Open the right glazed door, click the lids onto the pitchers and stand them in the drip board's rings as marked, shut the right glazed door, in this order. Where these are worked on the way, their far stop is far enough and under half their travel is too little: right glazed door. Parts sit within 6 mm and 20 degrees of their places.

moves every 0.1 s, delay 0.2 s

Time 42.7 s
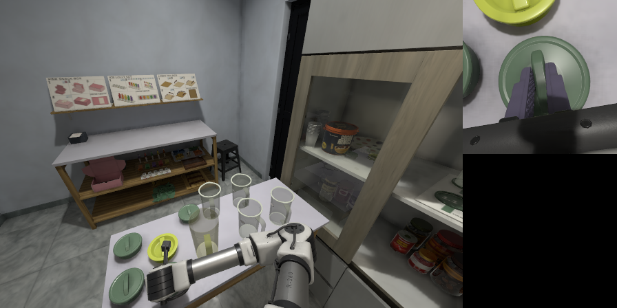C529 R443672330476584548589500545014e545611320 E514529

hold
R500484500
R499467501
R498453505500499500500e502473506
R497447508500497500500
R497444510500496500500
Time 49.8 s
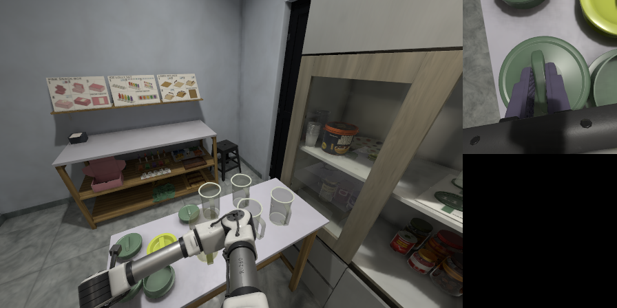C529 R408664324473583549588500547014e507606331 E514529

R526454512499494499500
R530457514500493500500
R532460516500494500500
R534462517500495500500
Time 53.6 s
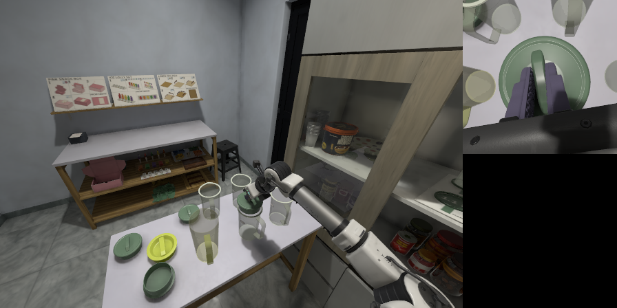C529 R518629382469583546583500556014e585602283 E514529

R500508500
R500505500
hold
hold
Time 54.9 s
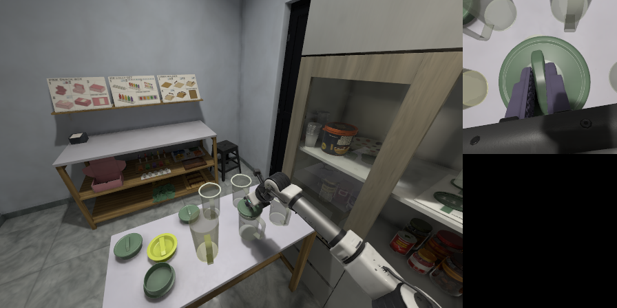C529 R518637383468582547583500556014e585608281 E514529

R500506500
R500501501
R500498500
R500497500
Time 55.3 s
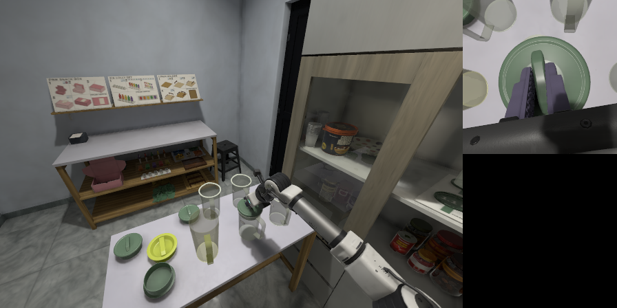C529 R518637383468582547583500556014e585607281 E514529

hold
hold
hold
R500502500
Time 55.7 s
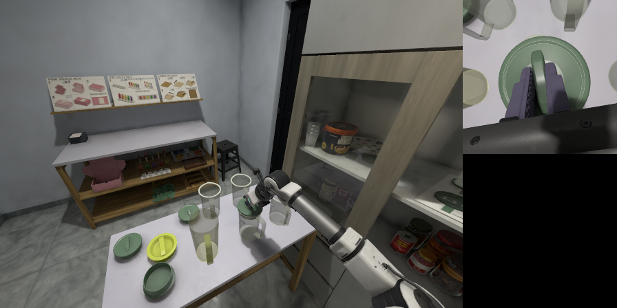C529 R518636382469583546583500556014e584606282 E514529

R500504500500500500524
hold
hold
hold
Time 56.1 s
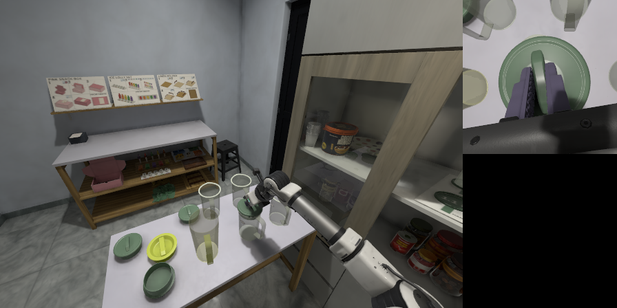C529 R518637383469583546583500556014e584607282 E514529

hold
R500501500
hold
hold
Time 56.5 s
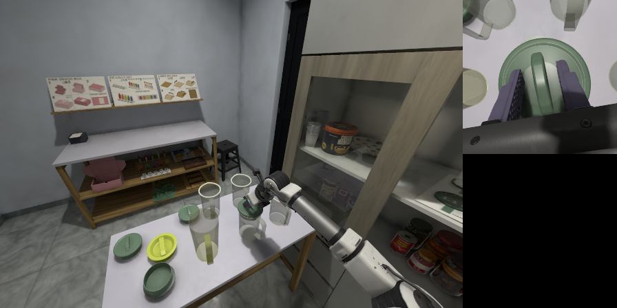C529 R518637383469583546583500556038e584607281 E514529

R500485500
R496471499
R478469498
R458478496500498500500e491490521
R447488496500497500500
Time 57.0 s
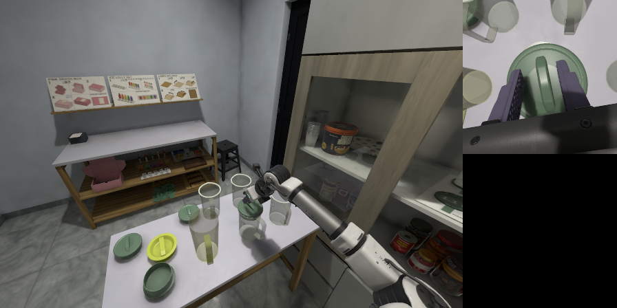C529 R512627382469583546583500556038e584601284 E514529

R444493496501497501500
R443496495501498501500
R443498494501498501500
R443501494501497500500
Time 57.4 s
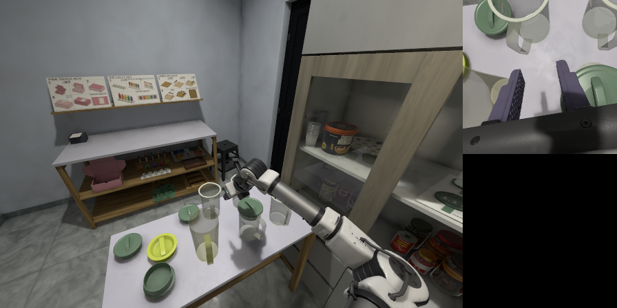C529 R492625380467583545581500559038e577599296 E514529

R443503493500497500500
R443505493500497501500
R444506493501498501500
R444509493501498501500
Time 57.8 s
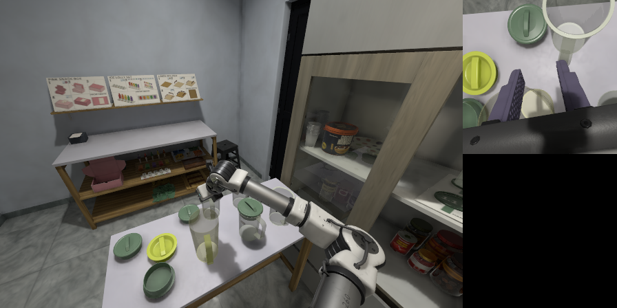C529 R468626377465583544579500562038e566597309 E514529

R445512492
R446515491501499501500e463510523
R447517491502500501500e462510521
R448520490501501501500e460511519
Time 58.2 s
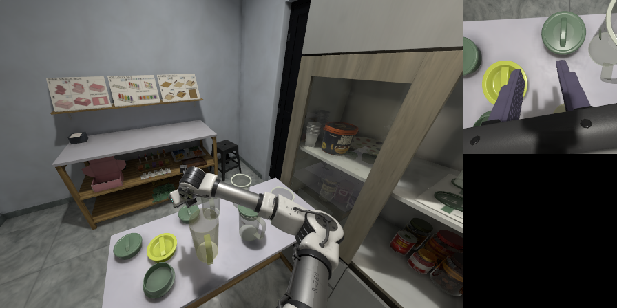C529 R445630374463582544577500564038e551598320 E514529

R449520489501503501500e460509517
R450521487501504501500
R450520487502505501500
R449519487502506501500
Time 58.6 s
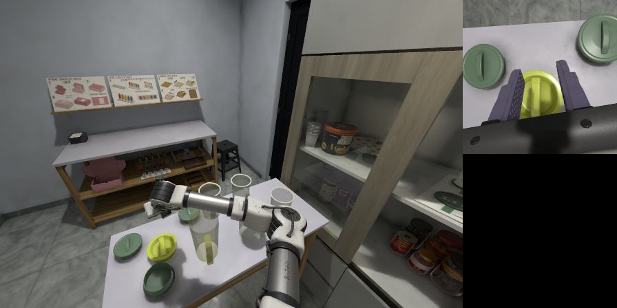C529 R423639369464581547579500561038e533602327 E514529

R449517486501506501500
R449516487501507501500
R451514488501507501500
R460514490501505500500
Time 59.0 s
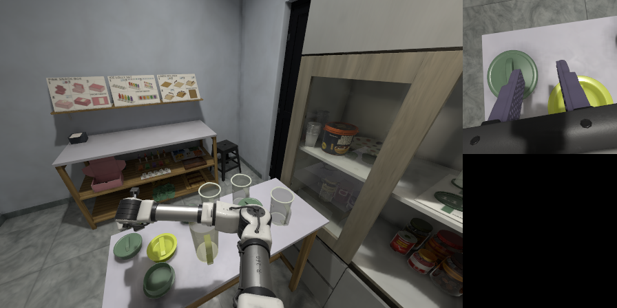C529 R401647363468579551585500553038e511605331 E514529

R472513493501503500500
R486508497
hold
R500500500
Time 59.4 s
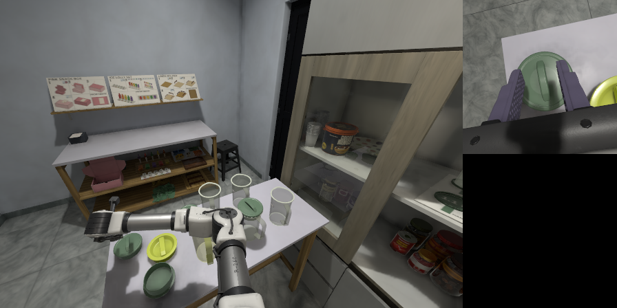C529 R389652360470579554587500548038e497607330 E514529

hold
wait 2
R499515502
R498530504
R497538505
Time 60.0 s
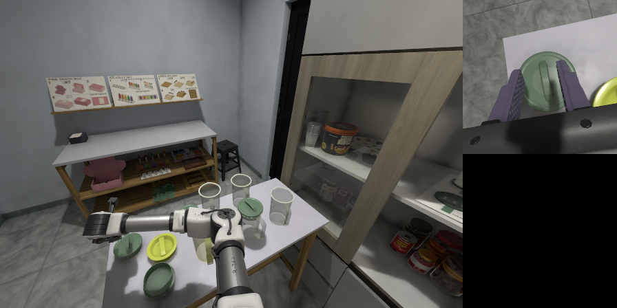C529 R389652360470579554587500549038e496608330 E514529

R498537503500499501500
R499532502
R500526501500500500500
R500514500
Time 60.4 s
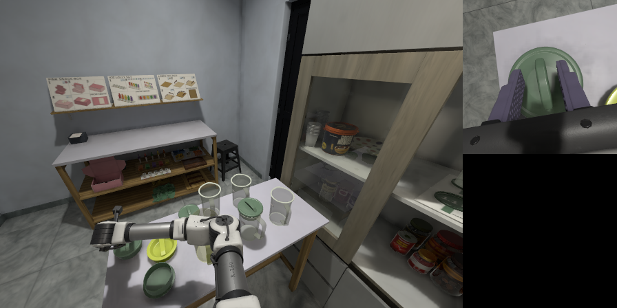C529 R388667362469579553587500549038e496616328 E514529

hold
R501500500
R500500500500500500462
R500500500
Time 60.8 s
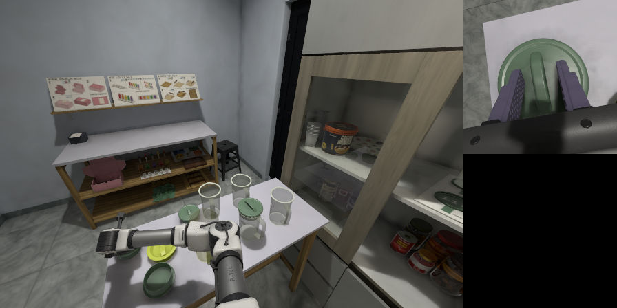C529 R388672362470579554587500549038e496617327 E514529

hold
hold
hold
hold
hold
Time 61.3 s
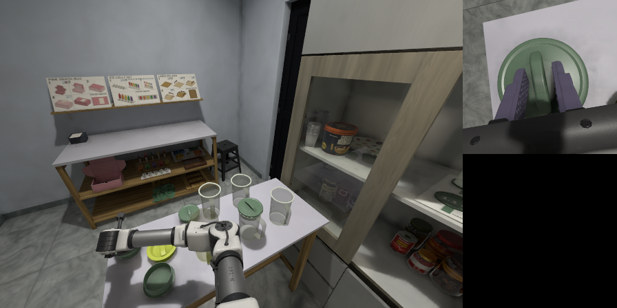C529 R388672362470579554587500549014e496617327 E514529

hold
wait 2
R502485501
R506470504
R519463512500501500500
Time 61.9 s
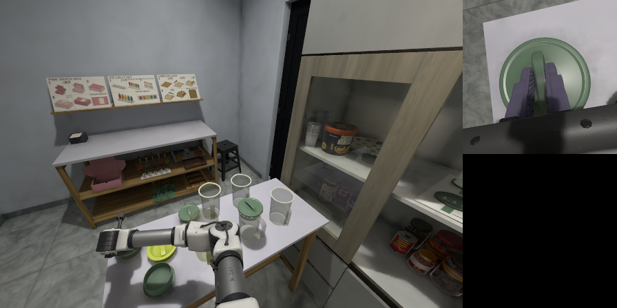C529 R388668362470579554587500549014e496617327 E514529

R531466520500502500500
R539468525500503500500
R540469526499503500500
R540470526
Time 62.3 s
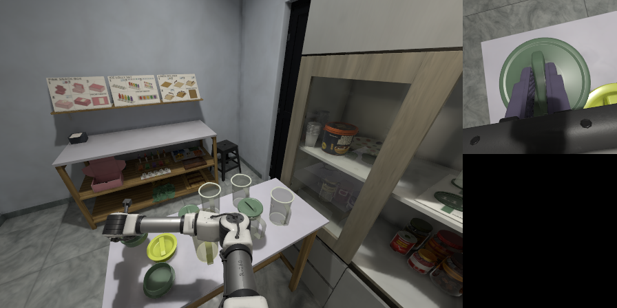C529 R401654370471579555589500546014e506610330 E514529

R540470526500502500500
R540469525500503500500
R540468525500503500500
R540468525500504500500
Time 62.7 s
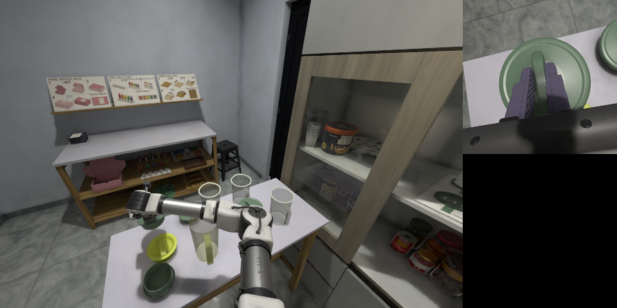C529 R416643380473579555590501544014e521604330 E514529

R540469524500504500500
R541470525500505500500
R543473525500505499500
R545478526500506499500
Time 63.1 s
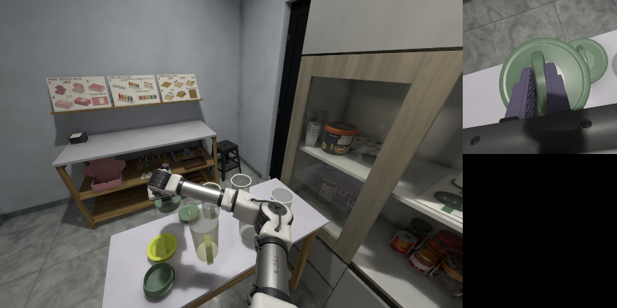C529 R433630391476579557592501539014e532598328 E514529

R547483527500507500500
R548492527500507500500
R546501526500507500500
R538508521500506500500
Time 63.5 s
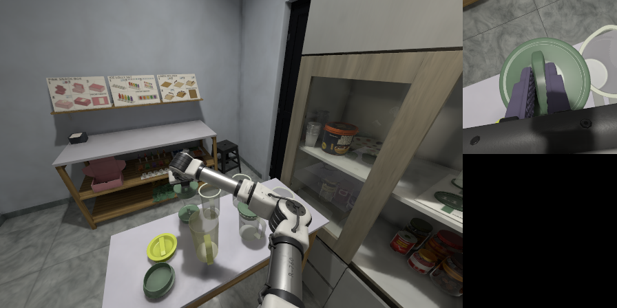C529 R453623402482579558595500530014e541594325 E514529

R527510516501504500500
R514506509
R505502503
hold
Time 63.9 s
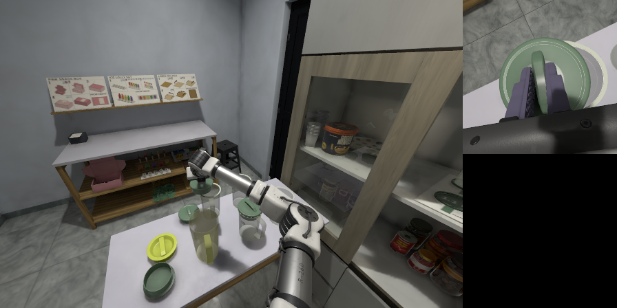C529 R465626409485579560597500524014e546596323 E514529

hold
R508501502
R517502504
R519504504
R514506503
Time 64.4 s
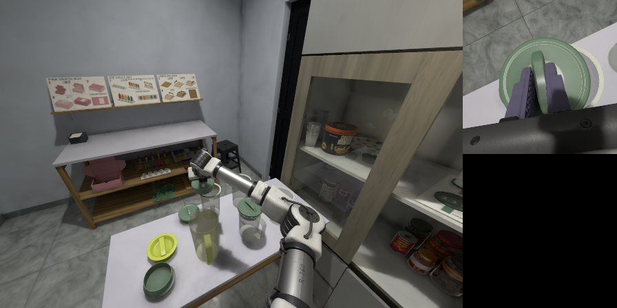C529 R467626410485579560597500524014e548596321 E514529

R508508502
R503508501
R500508500
R500508500
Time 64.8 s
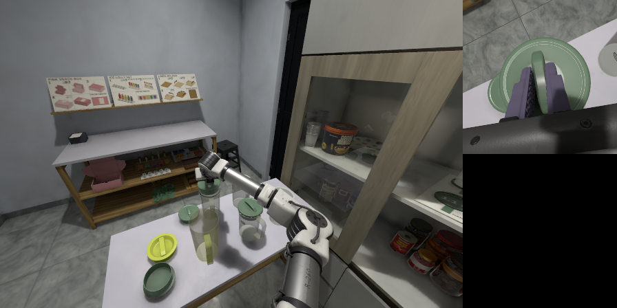C529 R472629411485579560597500524014e550598320 E514529

R500505500
R500502500
hold
hold
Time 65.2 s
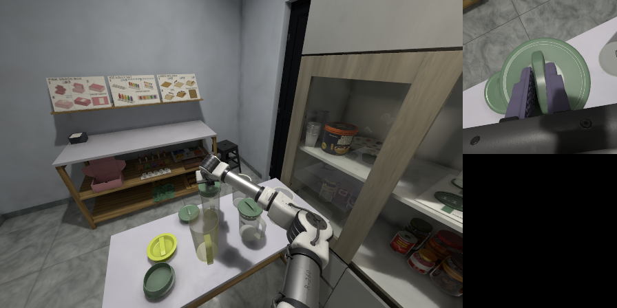C529 R472631411485579560597500524014e550599320 E514529

R500506500
R500511500
R500514500
R500514500
R500514500
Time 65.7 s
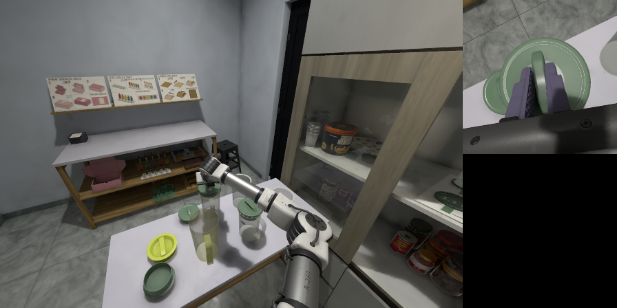C529 R472635411485579560597500524014e550601319 E514529

R500513500
R500515500
R500513500
R500509500
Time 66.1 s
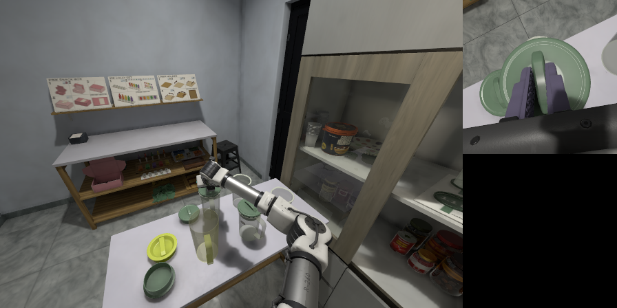C529 R472637412485578561597500524014e551603320 E514529

R500505500
R500500500
R500496500
R500495500
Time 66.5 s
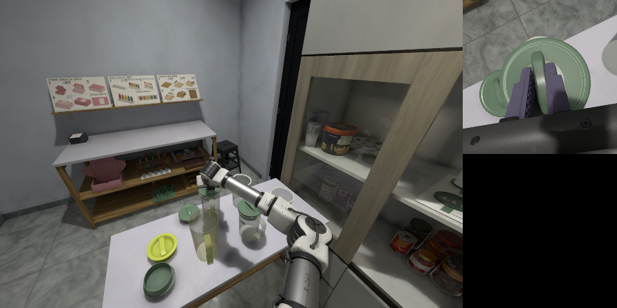C529 R472637411485578561597500524014e551602319 E514529

hold
hold
hold
R500502500
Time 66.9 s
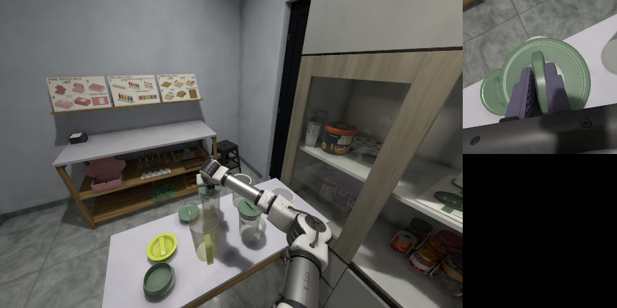C529 R472636411485579560597500524014e550601319 E514529

R500505500500500500524
hold
hold
hold
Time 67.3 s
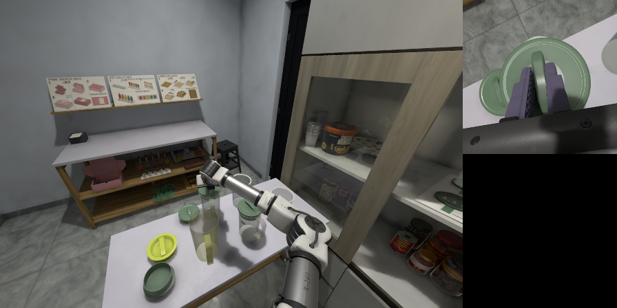C529 R472637411485579560597500524014e550602319 E514529

hold
hold
hold
hold
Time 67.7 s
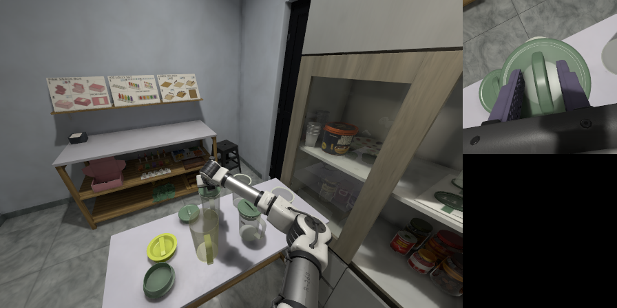C529 R472637411485579560597500524038e550602319 E514529

R500485500
R497472499
R482470495499499500500
R464479491497499499500
R453492489497498499500
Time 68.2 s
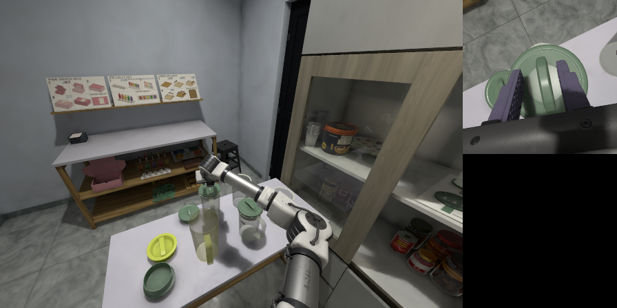C529 R467627410485579559597500525038e549598321 E514529

R450504488496498499500
R454518490495499499500
R461530492493501498500
R477543494493504498500
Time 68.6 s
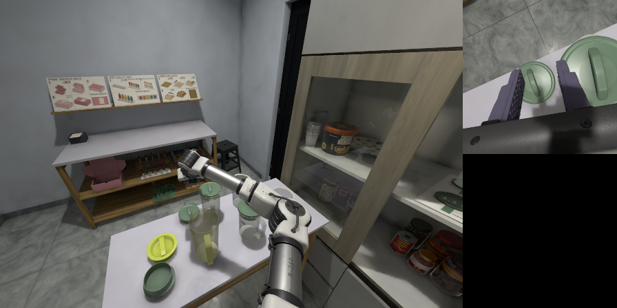C529 R448631405485583553596500526038e535595328 E514529

R490547496494506499500
R498542498496506499500
R499531499498504500500
R499517499
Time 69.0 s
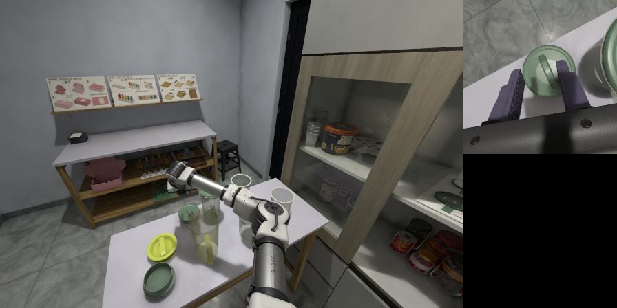C529 R443647404491587548598500519038e526601329 E514529

hold
hold
hold
R497511505500500499500
R495523509
